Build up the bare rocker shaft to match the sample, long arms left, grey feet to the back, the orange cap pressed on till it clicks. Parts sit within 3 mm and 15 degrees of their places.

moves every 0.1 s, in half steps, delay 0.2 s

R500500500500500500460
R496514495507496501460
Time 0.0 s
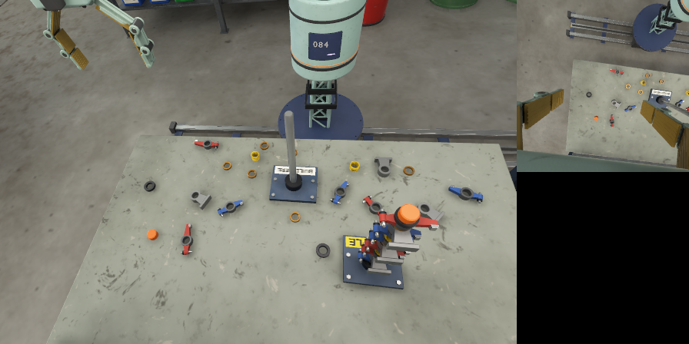C557 R397600401500600500599500486176e474457469

R489536490518488501460
R481568478529478500460
R475590474536470502460
R474602470537466505460
R472608467536466508460
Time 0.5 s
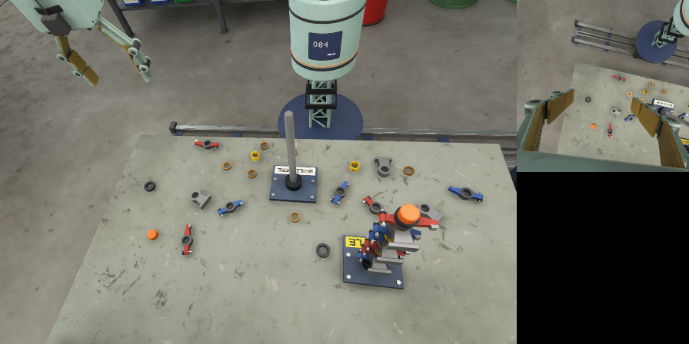C557 R393615397498598520600501503117e467468455

R473610468530466508460
R471610469526466508462
R472610471519466507500
R471610469514464507500
R472610471510464507500
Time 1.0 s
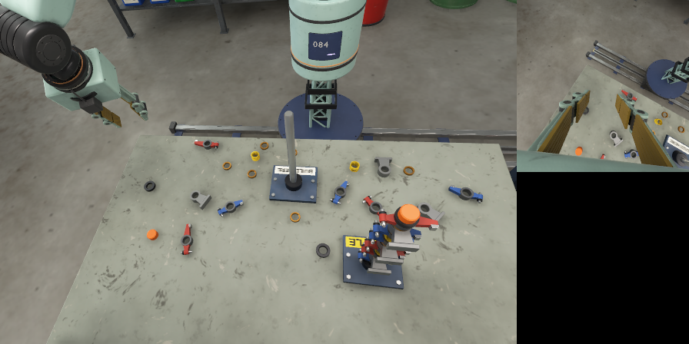C557 R386640390487591539595501530058e459494430

R472610471508464507500
R472610471505466506500
R472608471502466505500
R470608472500464504500
R470610472498464505500
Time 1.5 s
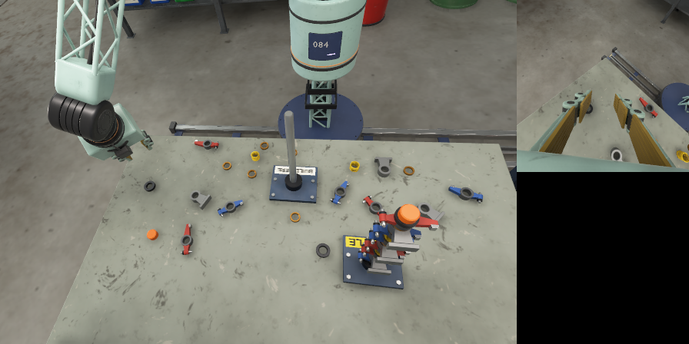C557 R379668382473587541583499556058e455515416

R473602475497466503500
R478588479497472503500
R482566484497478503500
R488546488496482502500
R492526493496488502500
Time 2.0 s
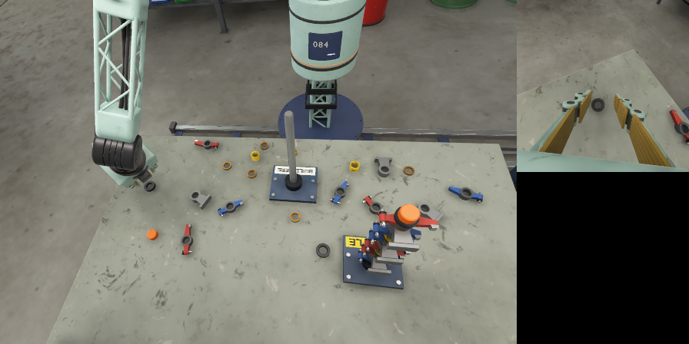C557 R373692376463586534566498575058e452531410

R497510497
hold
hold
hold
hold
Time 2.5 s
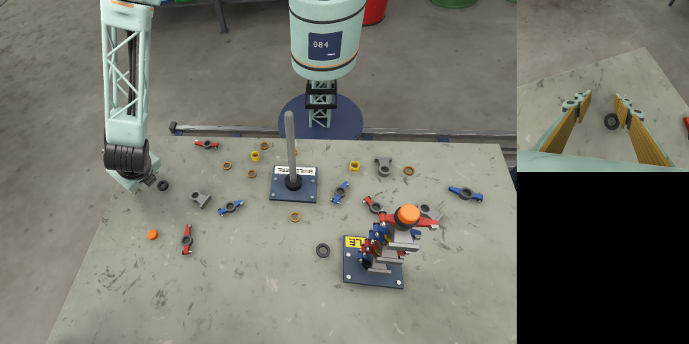C557 R372696375461586531562500578058e451532409

R500484500
R506470499
R541462499
R578472498
R586498496
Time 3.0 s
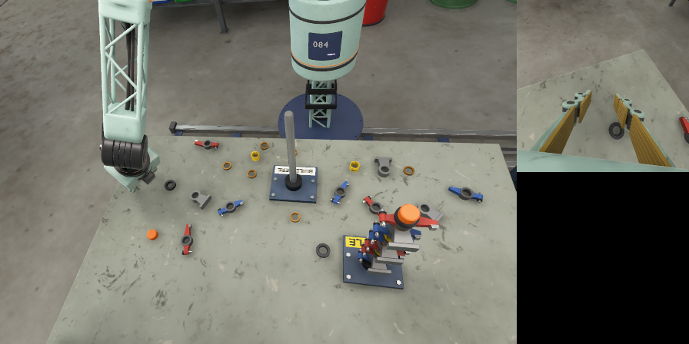C557 R374691376461587531562500579058e454527410

R571524497
R548540498
R529530500
R513516501
hold
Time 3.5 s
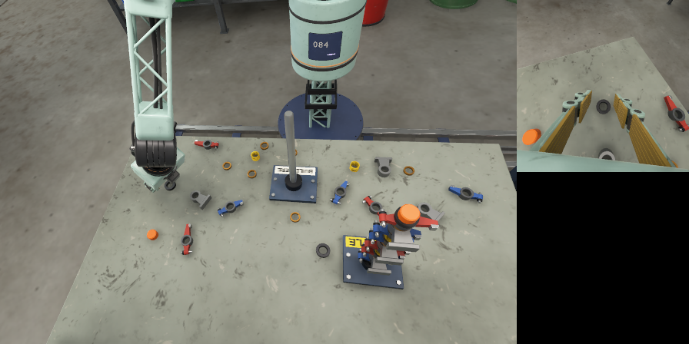C557 R390695375460586531562501579058e462525405

hold
hold
R500514500
R502526499
R500528500
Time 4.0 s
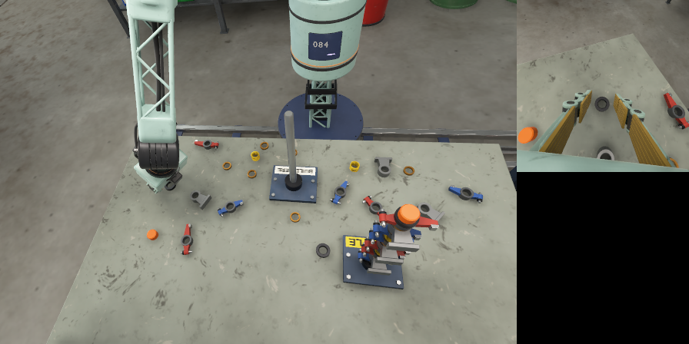C557 R391696375461587531562500578058e462526405

R500516500
hold
hold
hold
R500500500500500500460
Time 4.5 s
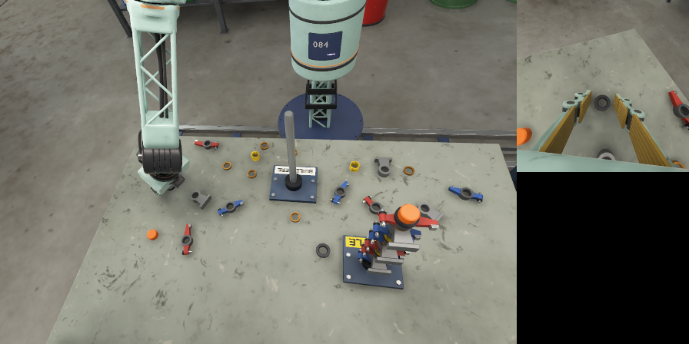C557 R391700375461586531562500578058e461529404

R500502500500500500460
R500500500500500500460
R500500500500500500460
R500500500500500500460
hold
hold
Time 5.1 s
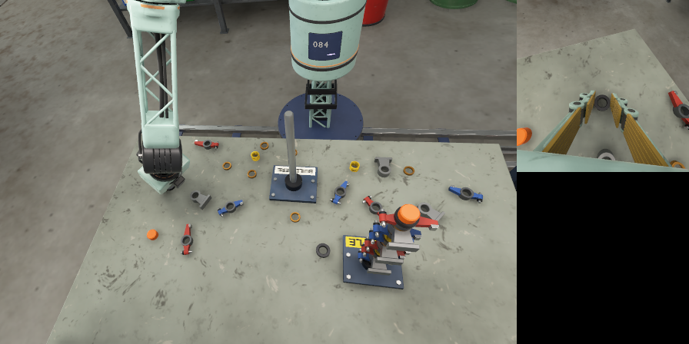C557 R391700375461586531562500578039e461530404

hold
R500484500
R500466500
R502442499
R502424499
R515406500501504497500
R529396500501508497500
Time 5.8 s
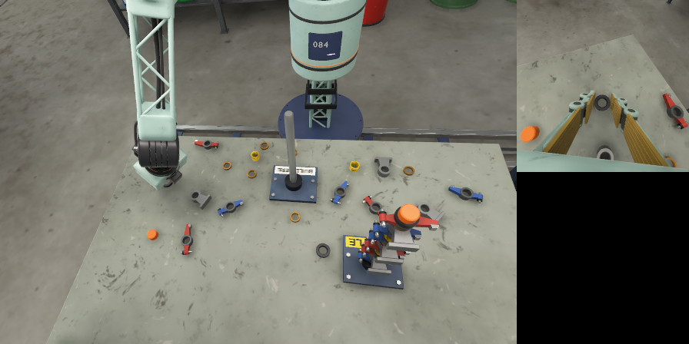C557 R392687375460587530562501579039e463521407

R548398498502512499500
R561404499504514498500
R573412496504516498500
R580416497504518498500
R584422497504520498500
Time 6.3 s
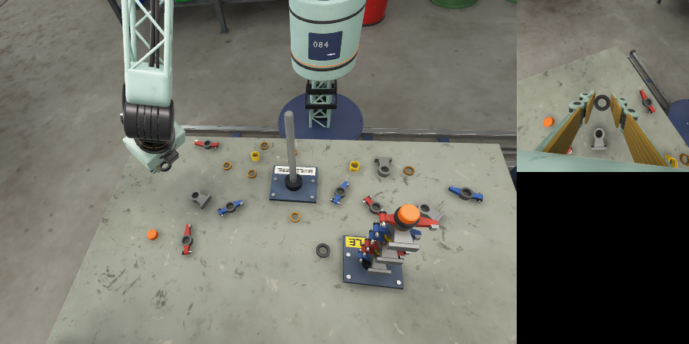C557 R404664375463587532568502573039e475501413

R589424497505522498500
R591428497505522496500
R591430498503522497500
R591430498503522497500
R593430498503520497500
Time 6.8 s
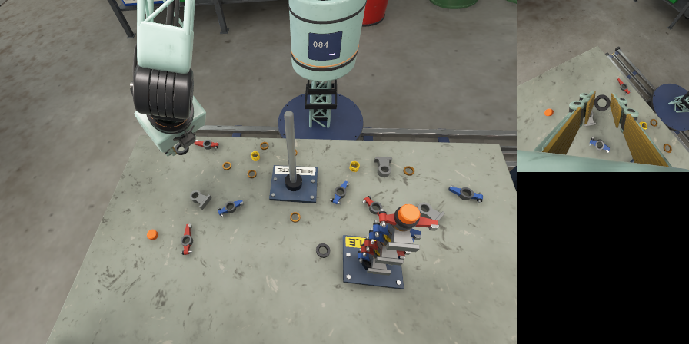C557 R427645374468587538579502561039e490487416

R594430495505520496500
R594430495503522497500
R594432495503522497500
R595434497503522497500
R596436494503522497500
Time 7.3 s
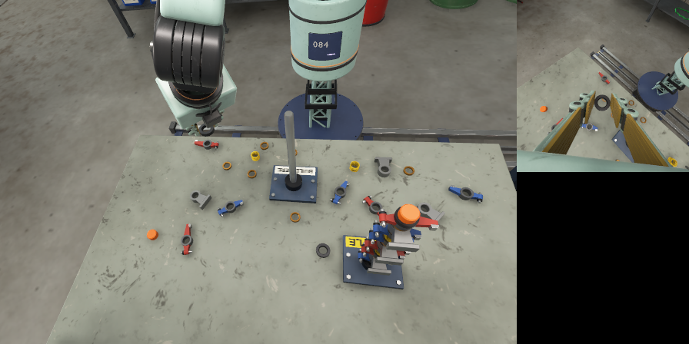C557 R454625374476587543589502545039e503476421

R596436494505522496500
R598438493505522496500
R602444492503522497500
R606456487503524497500
R606470483502524495500
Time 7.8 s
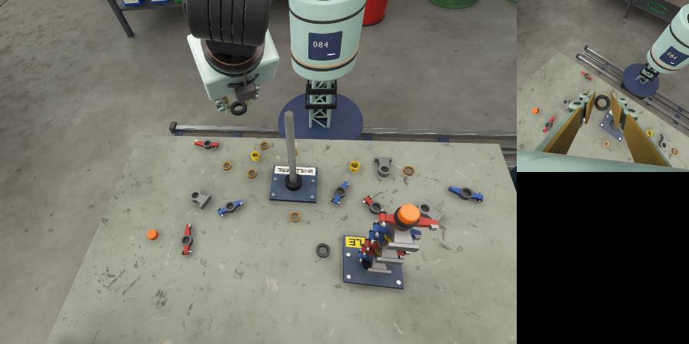C557 R479609372484587547596502529039e516468426

R593494478502524495500
R575512477503520497500
R550524480503514497500
R532522483501510497500
R514512492
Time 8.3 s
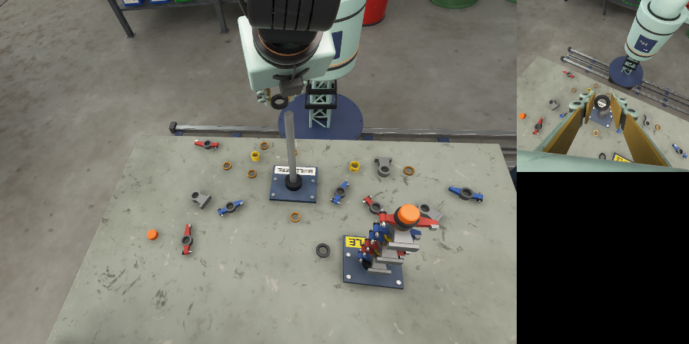C557 R499609367492586550599501514039e523470422

R505506498
hold
R500500500
hold
R501506497
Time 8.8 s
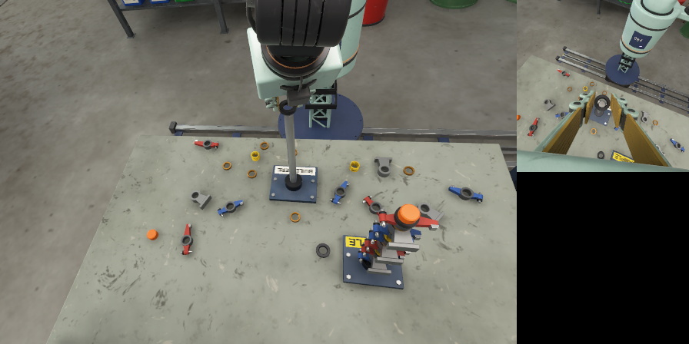C557 R500610367494587550599500512039e523471421

R501514497
R502518499
R500518500
R500520500
R500526500
R500536500
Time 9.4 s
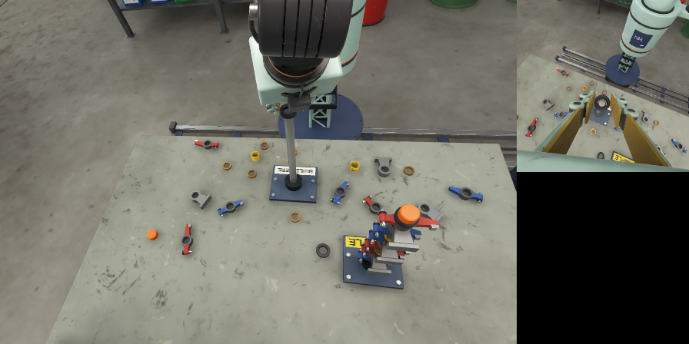C557 R500614367494586550599500512039e523473419

R502548499
R500566500
R500578500
R500588500
R500590500
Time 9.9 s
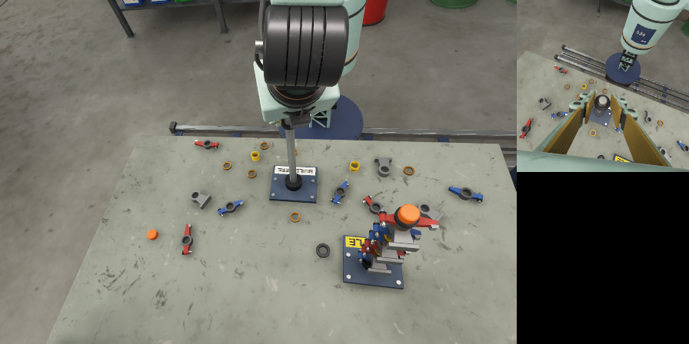C557 R500627367494586551599500512039e522480412

R499592498
R499590498
R500590500
R500590500
R502590499
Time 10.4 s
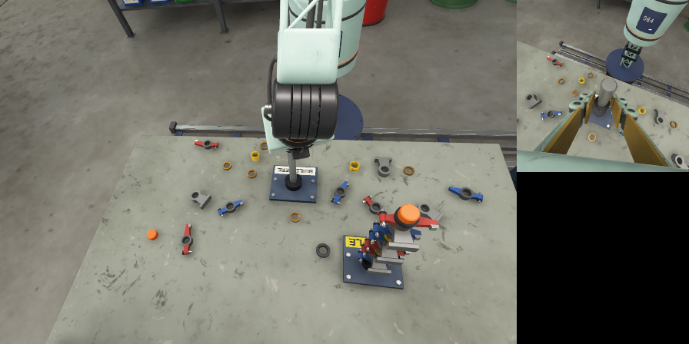C557 R500651366494586551599500512039e520493402

R500590500
R500592500
R500590500
R500582500
R500570500
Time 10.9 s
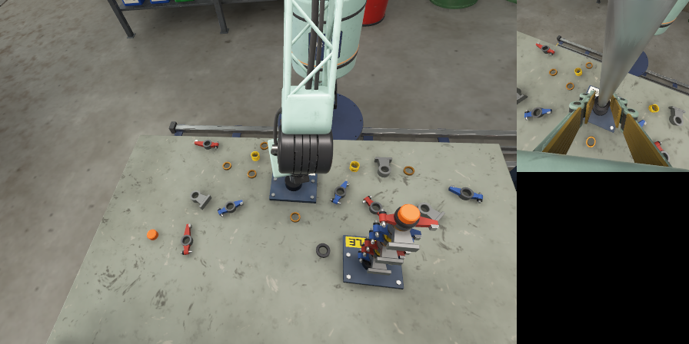C557 R500677366494586551599500512039e518509391

R500552500
R500534500
R500518500
R500508500497500499519
hold
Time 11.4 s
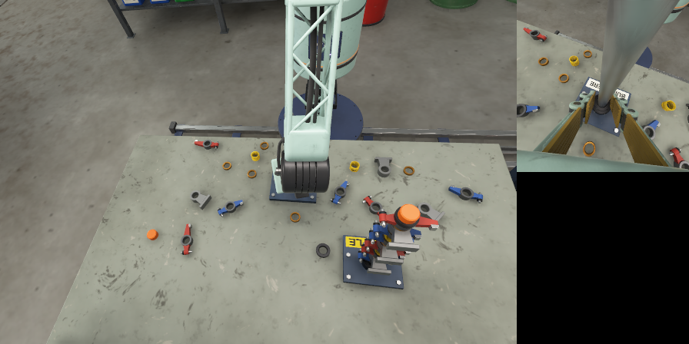C557 R500690367494586550599500512039e517518387

R500500500500500500500
hold
hold
hold
hold
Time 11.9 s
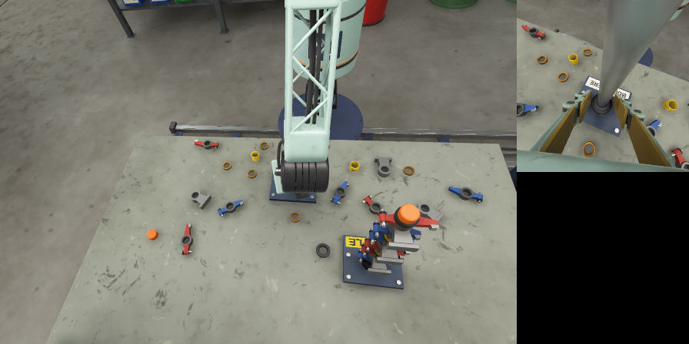C557 R500690367494587550599500512058e517518387

hold
R501486488
R503472472
R506462449
R513466435500502500500
R534478434500514500500
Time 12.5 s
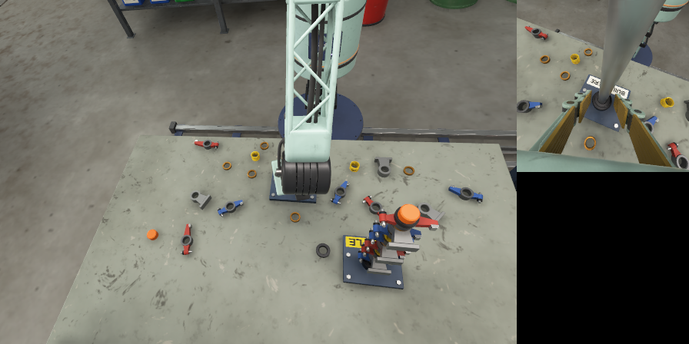C557 R501685361494587549599500512058e518516387

R561494444500530500500
R578514469500542500500
R588528496499548498500
R591538516498550496500
R588538524498548496500
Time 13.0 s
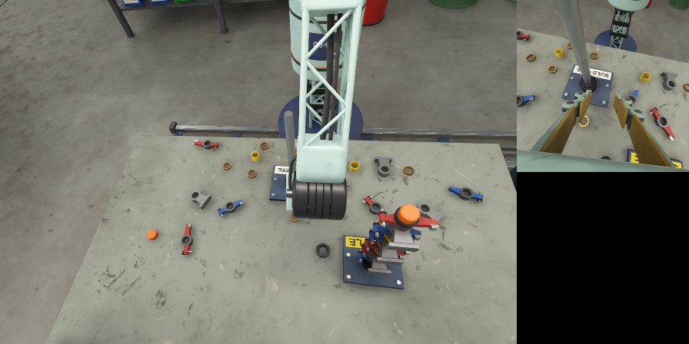C557 R519686351508587549598501481058e522522384

R577536525498542496500
R562528521498536496500
R541522514498526496500
R526514510500518496500
R514508507500510496500
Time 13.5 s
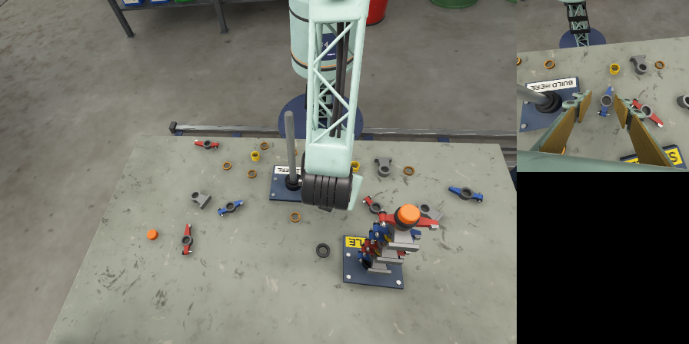C557 R535694356522587544588501453058e524522383

hold
R502500499499502498500
hold
R500502500
R500516500500502500500
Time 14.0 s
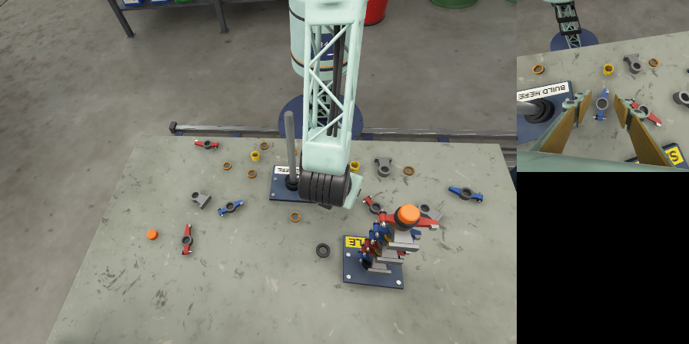C557 R536694357525587543586500450058e524522383

R501530497500504500500
R501532497
R500522500
R501510502
hold
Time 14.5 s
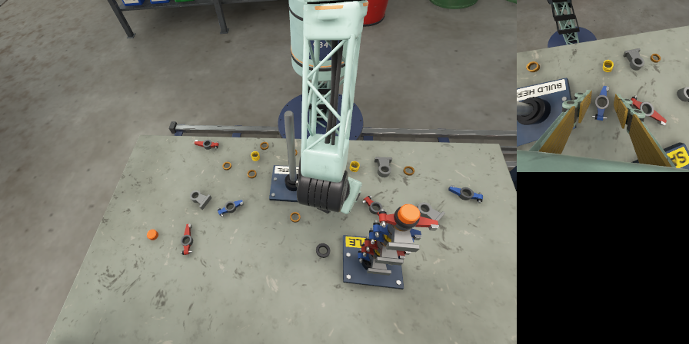C557 R536700356526586543586500448058e523527381

hold
R500500500500500500460
R500500500500500500460
R500500500500500500460
R500500500500500500460
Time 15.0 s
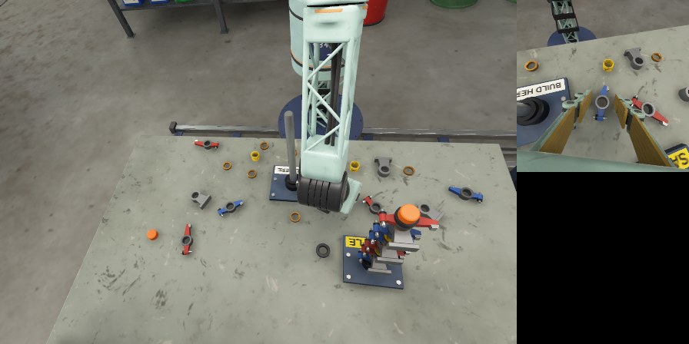C557 R536700356526586543586500448054e523527381

R500500500500500500460
hold
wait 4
R500484500
R499466498
R499442498
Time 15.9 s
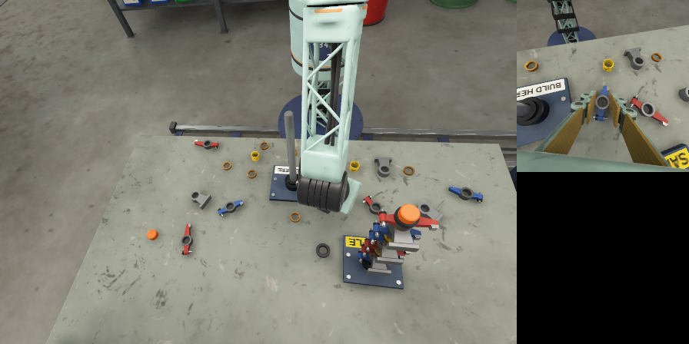C557 R536700356526586543586500448034e523526382

R500424500
R496406500500504500500
R491396500502508499500
R485390500501514497500
R482390499503518497500
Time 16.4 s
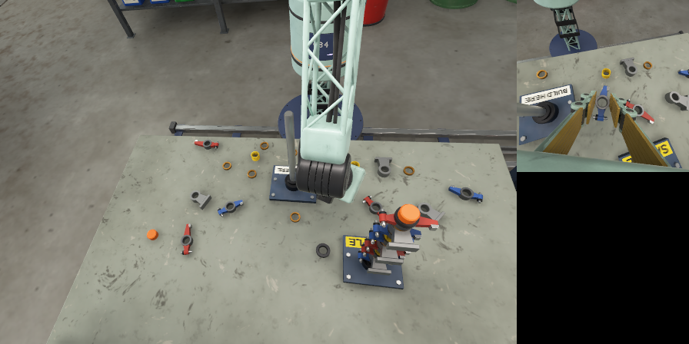C557 R535679356527587540584500446034e523509390

R478392501502522499500
R475394498502526499500
R473394499502528499500
R471394498501528497500
R471394498501530497500
